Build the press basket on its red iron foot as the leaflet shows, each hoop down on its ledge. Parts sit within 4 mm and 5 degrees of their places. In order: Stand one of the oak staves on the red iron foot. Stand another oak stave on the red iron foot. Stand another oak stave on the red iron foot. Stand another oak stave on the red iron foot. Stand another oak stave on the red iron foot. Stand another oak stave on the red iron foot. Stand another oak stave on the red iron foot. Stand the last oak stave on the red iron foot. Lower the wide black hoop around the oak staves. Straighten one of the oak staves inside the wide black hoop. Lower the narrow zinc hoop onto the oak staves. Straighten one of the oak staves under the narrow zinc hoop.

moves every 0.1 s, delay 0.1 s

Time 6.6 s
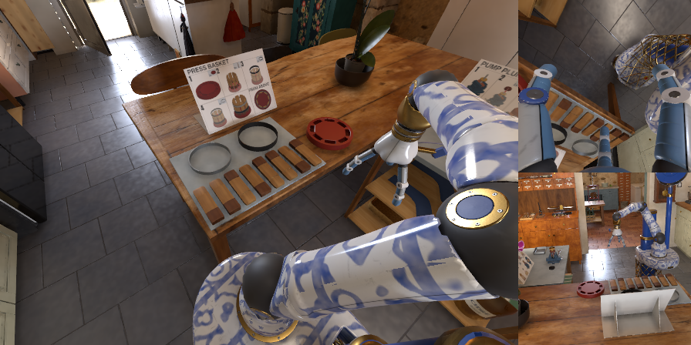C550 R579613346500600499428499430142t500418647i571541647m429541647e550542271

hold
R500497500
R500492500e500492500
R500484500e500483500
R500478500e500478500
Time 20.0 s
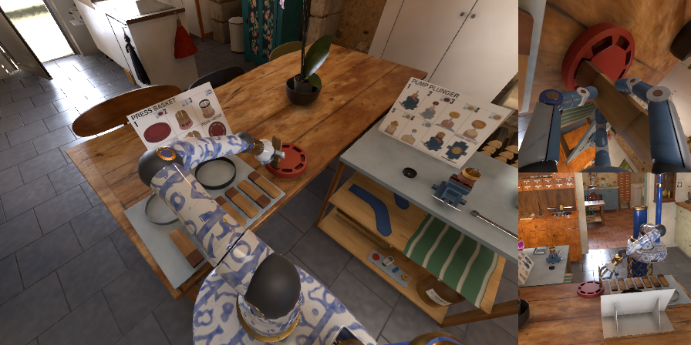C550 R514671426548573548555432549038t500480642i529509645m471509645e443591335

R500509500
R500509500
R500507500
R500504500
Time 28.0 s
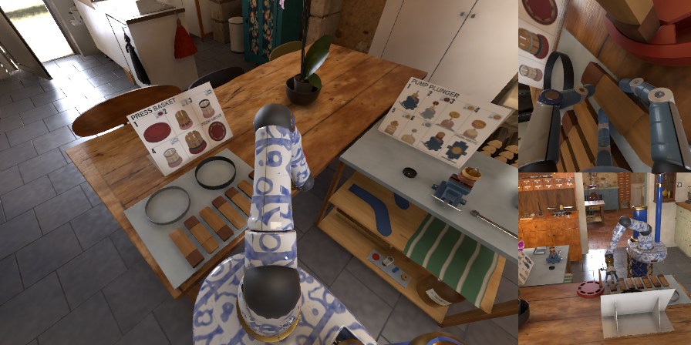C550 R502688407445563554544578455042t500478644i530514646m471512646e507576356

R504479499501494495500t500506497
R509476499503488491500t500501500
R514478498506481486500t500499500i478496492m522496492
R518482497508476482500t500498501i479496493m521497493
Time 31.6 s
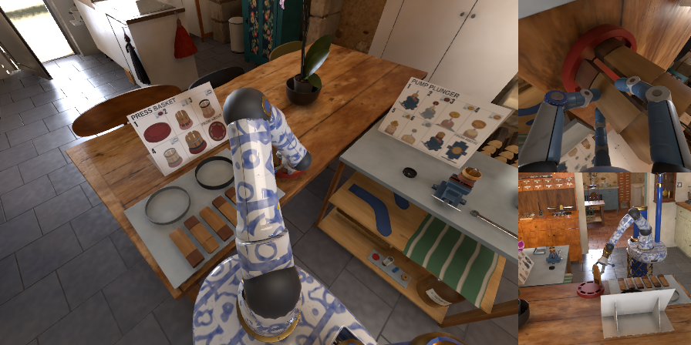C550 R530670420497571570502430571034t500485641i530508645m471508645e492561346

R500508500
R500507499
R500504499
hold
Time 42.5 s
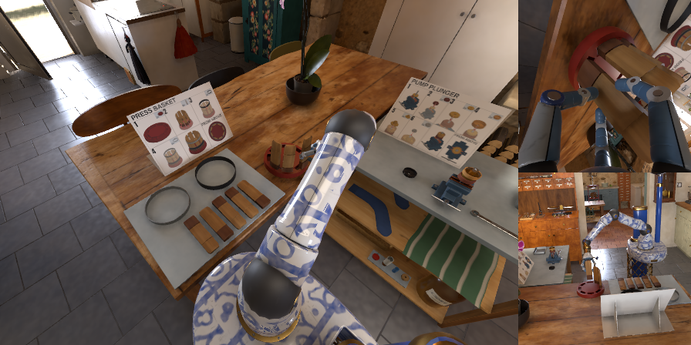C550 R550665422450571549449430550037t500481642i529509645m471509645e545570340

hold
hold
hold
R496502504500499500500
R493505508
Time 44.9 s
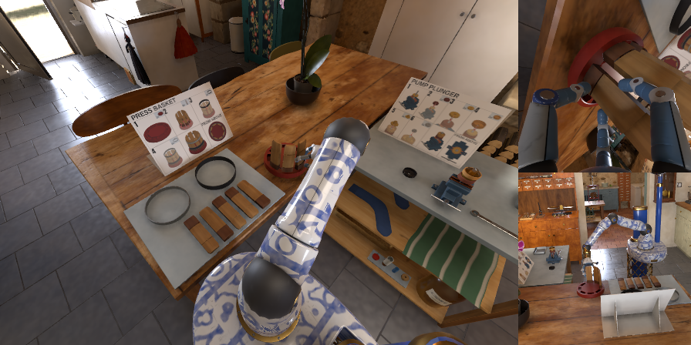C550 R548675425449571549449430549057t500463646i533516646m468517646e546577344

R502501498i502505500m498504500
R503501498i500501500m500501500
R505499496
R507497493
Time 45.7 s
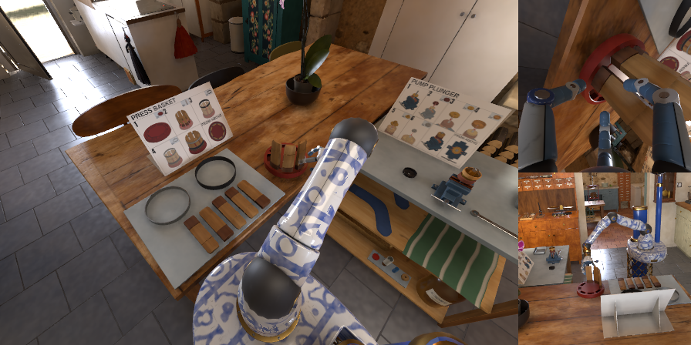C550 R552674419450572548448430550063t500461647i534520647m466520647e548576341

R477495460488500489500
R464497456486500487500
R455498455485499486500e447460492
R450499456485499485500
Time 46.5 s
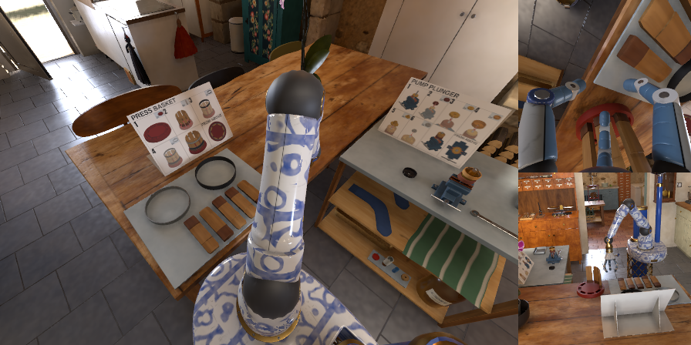C550 R517673381485598514430479568063t500461647i534520647m466520647e506545331

R444501464485500486500
R444501465485500486500
R444501465486500486500
R444501465486500486500
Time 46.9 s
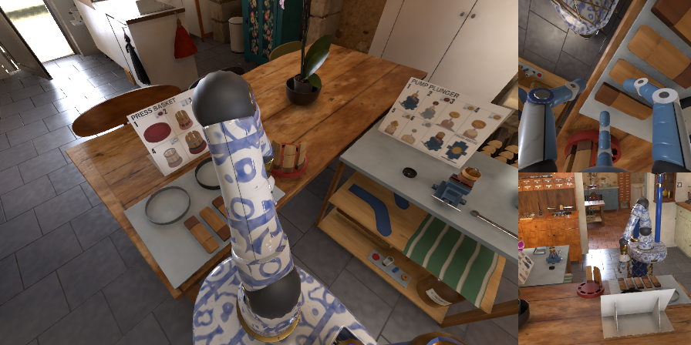C550 R494674365505600493429508570063t500461647i534520647m466520647e478545324

R444501465486500487500e441515478
R444502465486500487500e447518478
R444502464487500487500e454520479
R444502464487500487500
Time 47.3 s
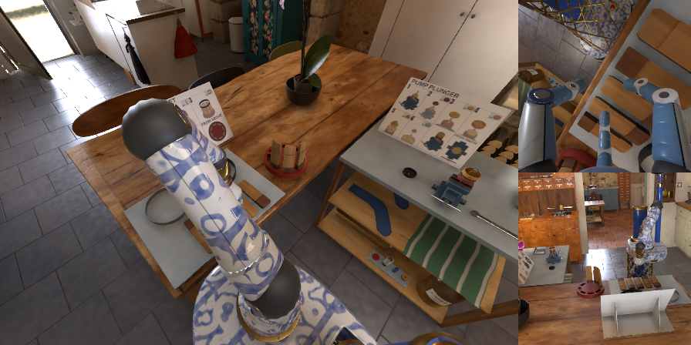C550 R474674351522595476433533567063t500461647i534520647m466520647e460550317

R444502464487500488500
R445503464487500488500
R445503464487500488500
R444503464487501488500e470536492
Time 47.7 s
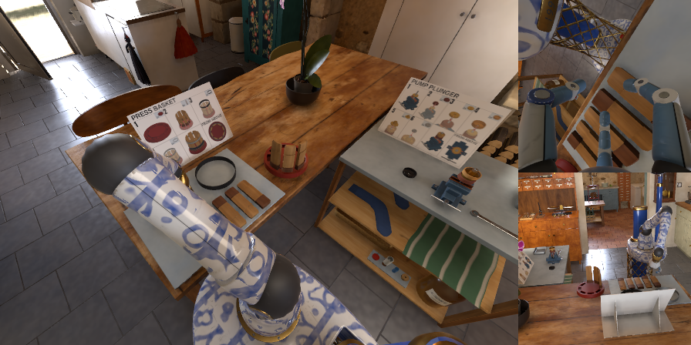C550 R451674335540583461442556558063t500461647i534520647m466520647e444560310

R444502464487501489500e472539494
R445503464487501489500e475541496
R446503463488501490500
R446503463490500491500
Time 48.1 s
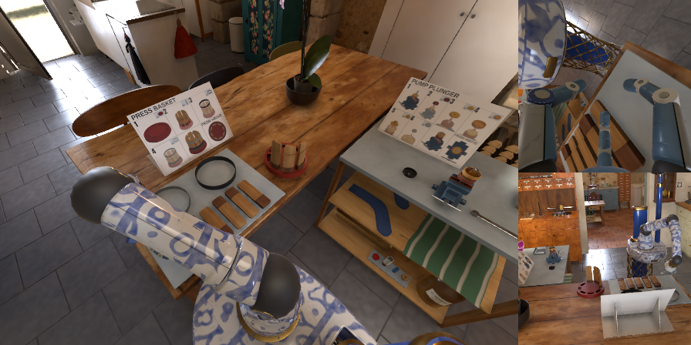C550 R427674320554566447454575547063t500461647i534520647m466520647e432576306

R451502464492500494500
R457502468493501496500
R468501476495502498500
R479501484497501499500
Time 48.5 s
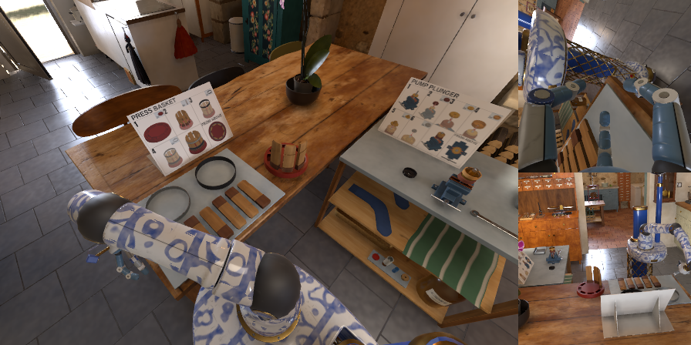C550 R407674305560555441462584539063t500461647i534520647m466520647e425595304

R490500492
hold
hold
hold
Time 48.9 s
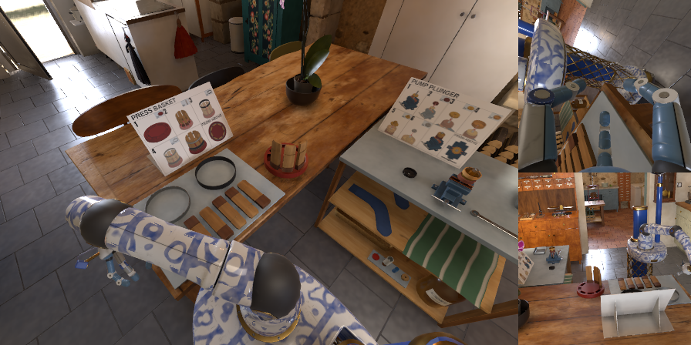C550 R404674303560554441462584538063t500461647i534520647m466520647e424597304

B500499500
B500496500
B500489500
B500482500
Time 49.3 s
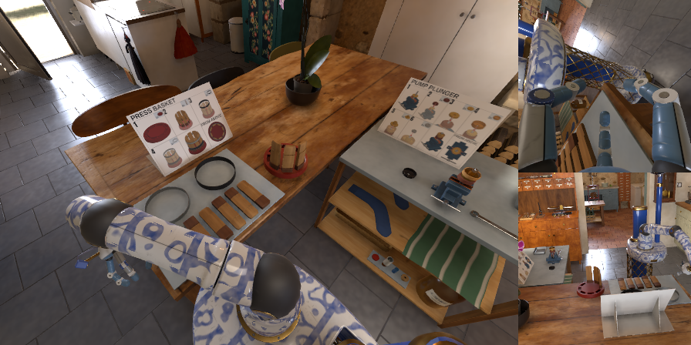C550 R404674303560554441462584538063t500461647i534520647m466520647e424597304

B500474500
B500467500
B500460500
B500454500
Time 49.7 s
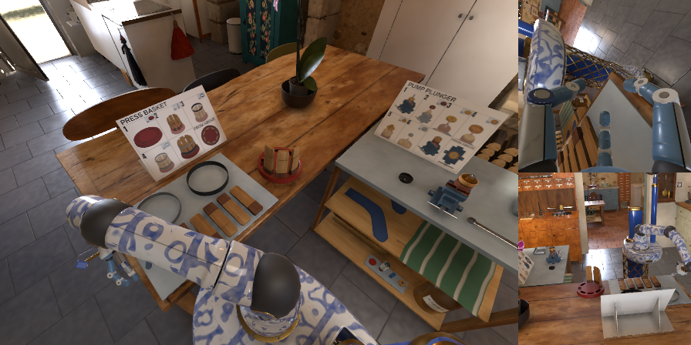C550 R404674303560554441462584538063t500461647i534520647m466520647e423597303

B500449500
B500445500
B500440500
B501437500
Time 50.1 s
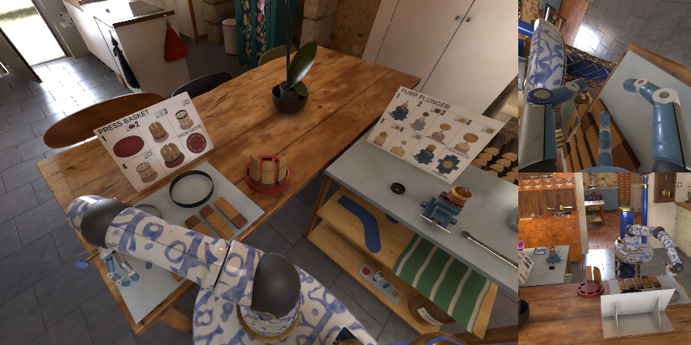C550 R404674303560554441462584538063t500461646i534520647m466520647e424597304

B501435500
B500434499
B500433500
B500434500
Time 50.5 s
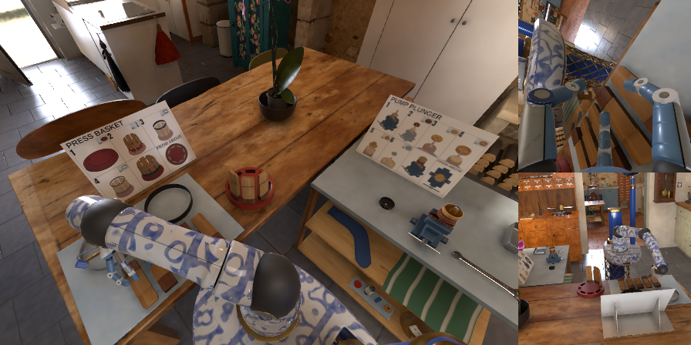C550 R404674303560554441462584538063t500461647i534520647m466520647e421597302

B500435500
B500438500
B500441500
B500445500
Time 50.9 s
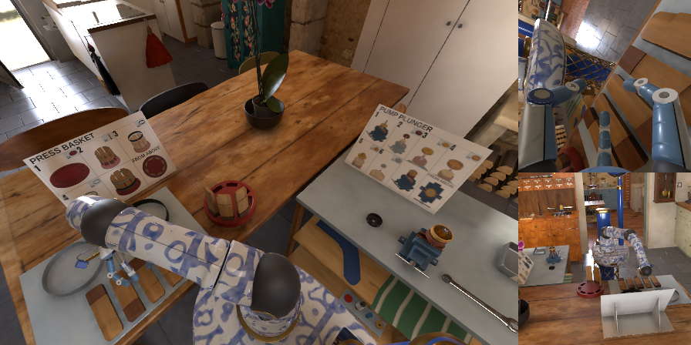C550 R404674303560554440462584538063t500461647i534520647m466520647e422597302

B500451500
B500457500
B500462500
B500469500
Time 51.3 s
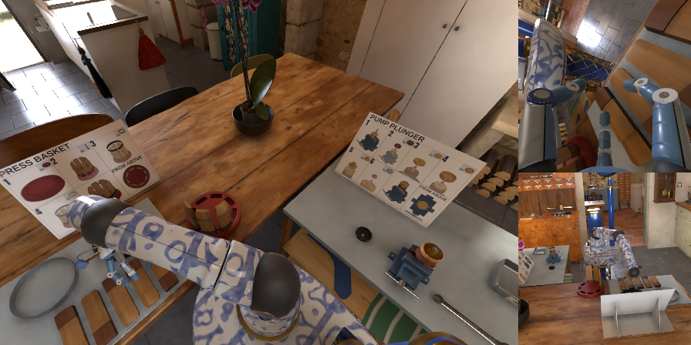C550 R404674303560554441462584538063t500461646i534520647m466520647e423597303

B500476499
B500484500
B500492500
hold
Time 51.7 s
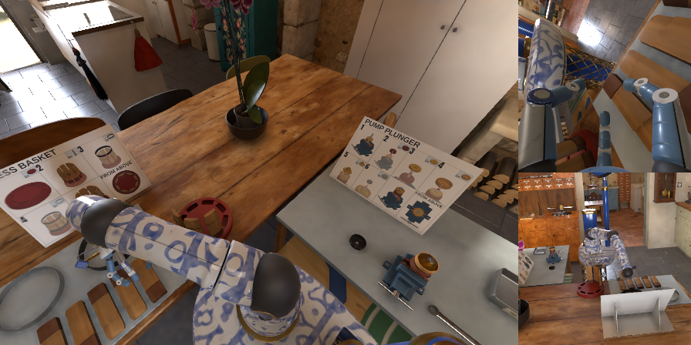C550 R404674303560554440462584538063t500461647i534520647m466520647e424597304

hold
R500500500
hold
hold
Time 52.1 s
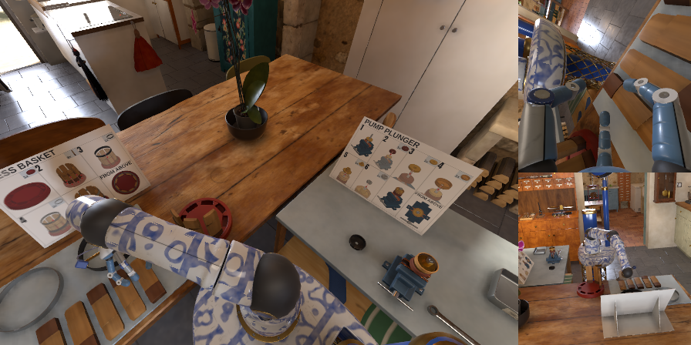C550 R404674303560554441462584538063t500461647i534520647m466520647e424597304

R503504503
R505508506
R504511505
R502512502
R501508500
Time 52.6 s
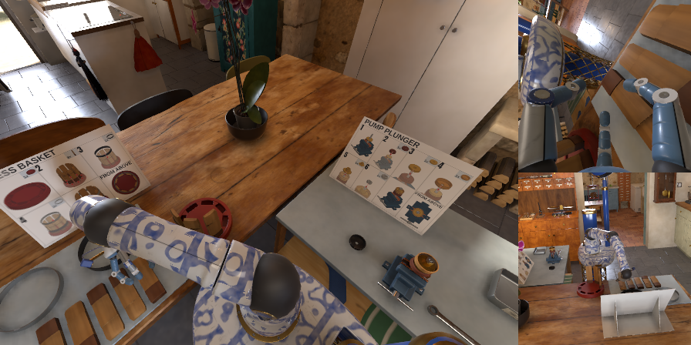C550 R405677304560554441462584538063t500461646i534520647m466520647e424599305

hold
hold
R501508500500501500500
R502516499
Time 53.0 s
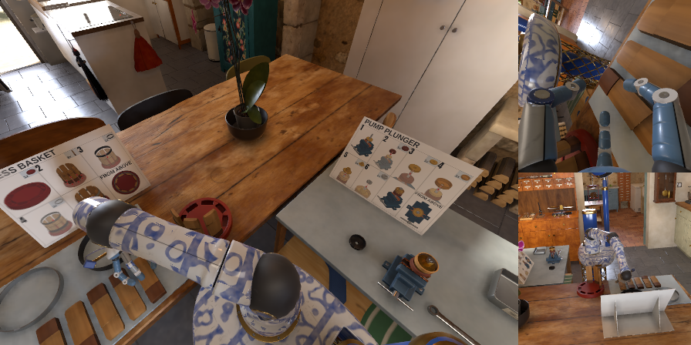C550 R405679304560554441462584538063t500461647i534520647m466520647e424600306

R501516499
R501511500
R503506502
R505504503
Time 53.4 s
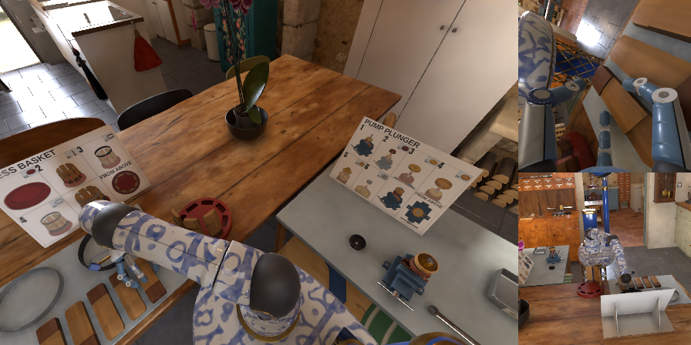C550 R406685304559554440462584538063t500461647i534517646m466520647e424604307

R505503504
R506503505i499505500
R507503506i499506500
R506503506i499507500
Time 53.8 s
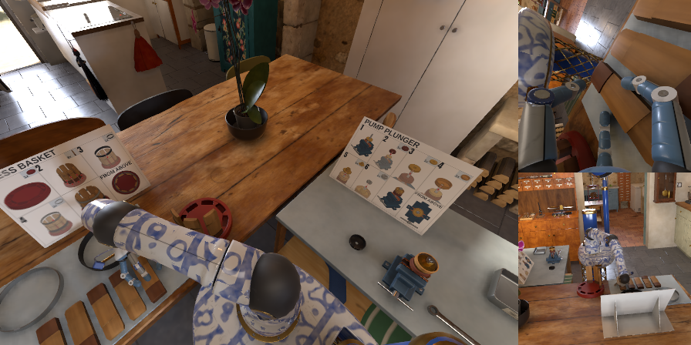C550 R408686306559554440462584538063t500461647i534518646m466520647e424604308

R503502503i500503500
R500502500i499500500
hold
hold
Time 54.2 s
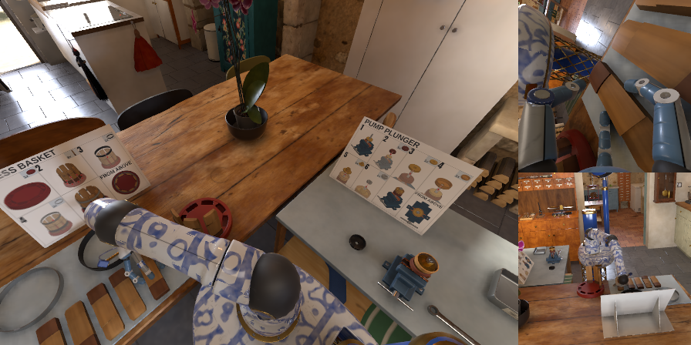C550 R409687307559554440462584538064t500461647i534521646m466520647e424605308

Ri500500501
hold
Ri501500501
hold
R500500499
hold
Rm501500500
Ri501501500
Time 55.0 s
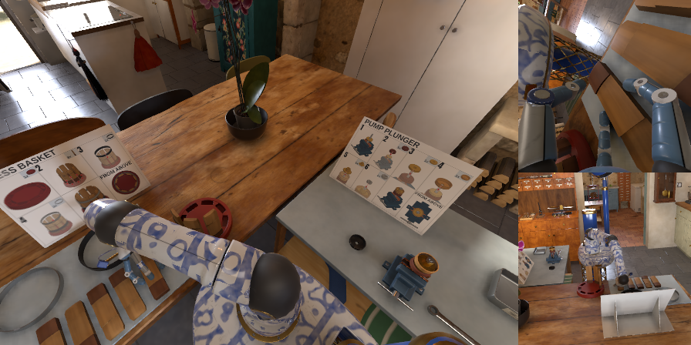C550 R409688307559554440462584538063t500461647i534520647m466520647e424605308

hold
Ri501501499
Rt500505500i494497500m505497500
R500501499t500511500i489494500m510495500
Rt500512500m510494500
Rt500501499i497498498m504498498
R500500500t500503498i489495495m511495495
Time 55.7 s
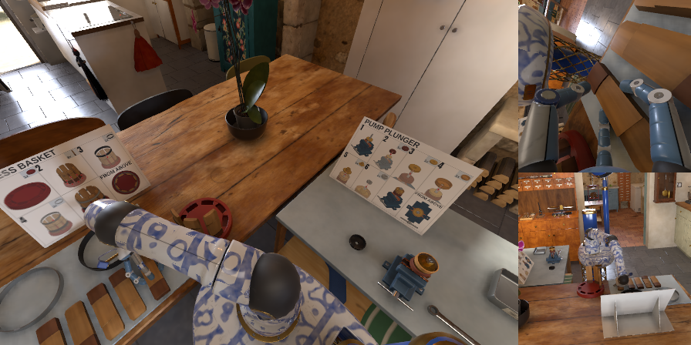C550 R409688307559554440462584538050t500470647i530516648m470516648e424605308

Rt500508495i481491491m519491491
R500495500t500511495i479490491m521490491
R500486500t500507497
R499480505503503498500m520495493
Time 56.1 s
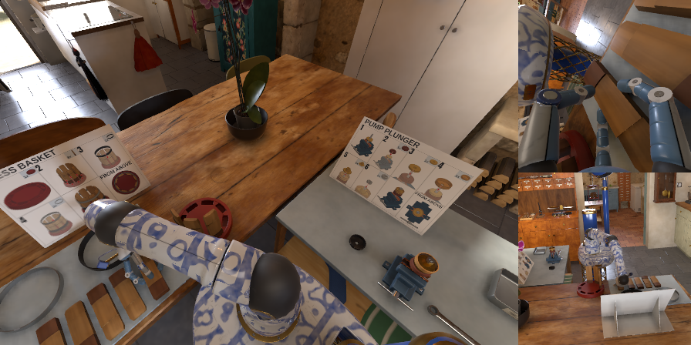C550 R409687307559554440462584538041t500478642i530511645m471511645e424604308

R498479513509509494500
R496481522514514491500i480496493
R495484527518518488500t500499500
R496487530520521486500
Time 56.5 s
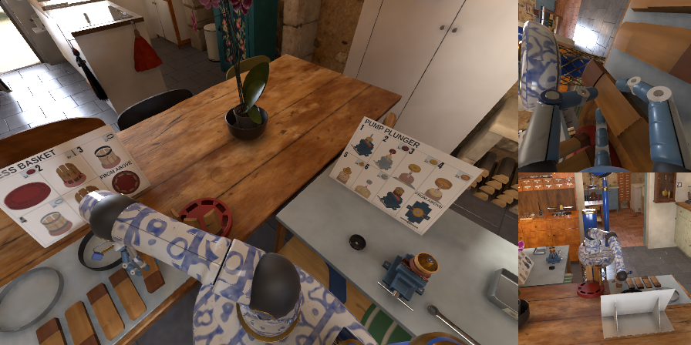C550 R408679312556557440474581552038t500481641i530510645m471509645e425598309

R496488530521522486500
R496488530520522487500
R497488529520522487500e501500505
R498488528520522487500
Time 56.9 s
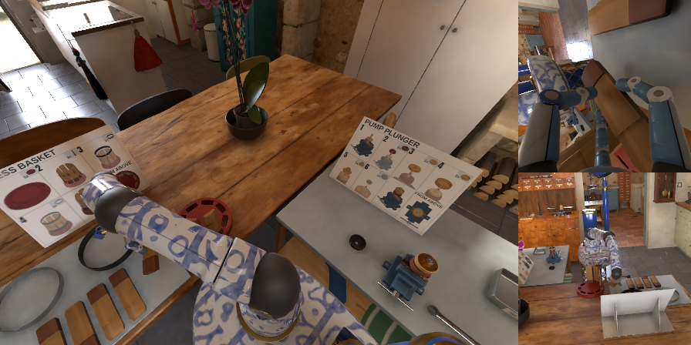C550 R406674325549564441511562577039t500480641i530510645m471509645e427597312

R498488526520522487500
R499489526519522486500
R500490524519522486500
R502492522518523486500
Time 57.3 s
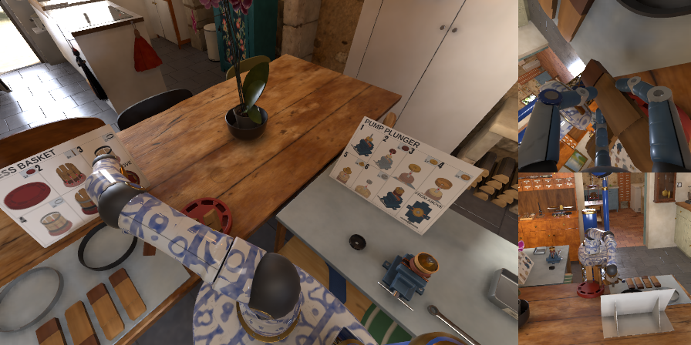C550 R405669337544572446548532581039t500480641i530509645m472509645e428596314

R504492522518523486500
R507493522517523486500
R511493522517523485500
R514493523516524485500
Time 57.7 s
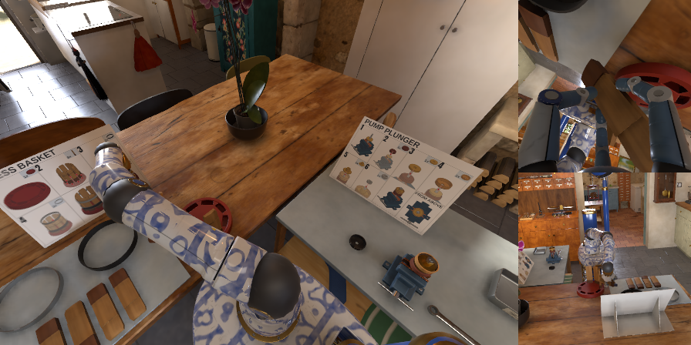C550 R406666347542576451577498563039t500480641i530509645m472509645e429596317

R517493524516524485500
R519493524515524485500
R519494524515524484500
R518496523514525484500
